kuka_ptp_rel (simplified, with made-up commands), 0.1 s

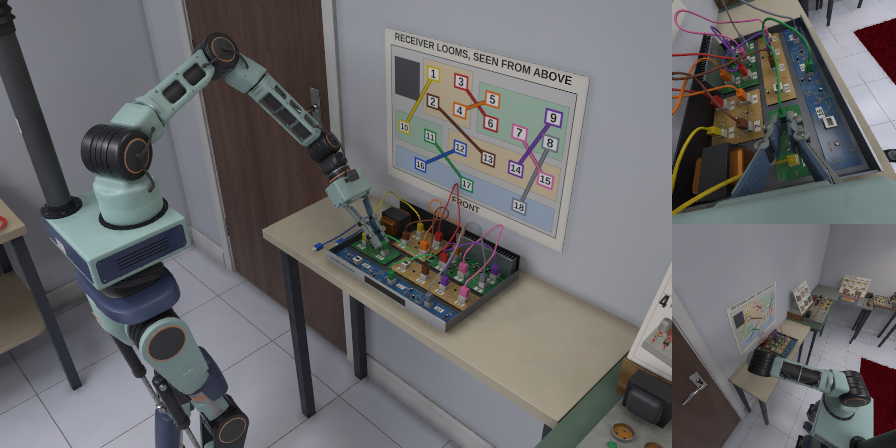R joints -23 72 -37 92 -20 29 -65, 547 -229 53, 1 -71 -71, -100 -1 0, 11. Torso joints 445. Base. Camera -383 -1221 991, 52 65 -55, 75 -65 -6

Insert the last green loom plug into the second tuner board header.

PTP_REL {A1 0.02, A2 0.26, A3 0.03, A4 -0.10, A5 0.02, A6 -0.11, A7 0.15}
GRIP(0.0)
